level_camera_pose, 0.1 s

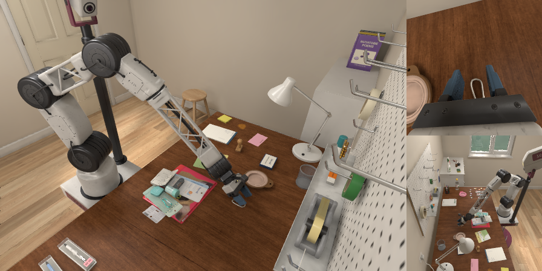R 197 845 704, 63 64 -44, -57 0 -82, 46. Camera 901, 1 58 81, 100 -1 0
R549711426563564456443500418046

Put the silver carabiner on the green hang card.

R549712426
